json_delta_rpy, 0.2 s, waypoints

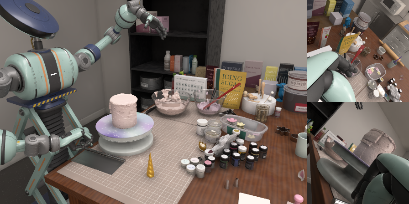R 434 -114 35, 34 57 -75, 29 69 66, 0, tips 21 44 80, 17 48 125, 6 43 75, -10 40 66. L 457 405 456, 52 -68 -52, -57 -73 38, 96, tips 15 12 123, 21 -106 124, 4 -106 125, -13 -107 122. Camera 1085 -707 553, -47 80 -36, 87 50 -1

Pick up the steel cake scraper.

{"right": {"position": {"x": -1.2, "y": 13.2, "z": -4.2}, "rotation": {"roll": 0.0, "pitch": -0.1, "yaw": -0.1}, "thumb": {"thumb_x": 0.0, "thumb_y": 0.1, "thumb_z": 0.0}, "index": {"index_x": 0.0, "index_y": 0.0, "index_z": 0.2}, "middle": {"middle_x": 0.0, "middle_y": 0.0, "middle_z": -0.1}, "ring": {"ring_x": 0.0, "ring_y": 0.0, "ring_z": -0.1}}, "left": {"position": {"x": -0.1, "y": 0.2, "z": 0.0}}}
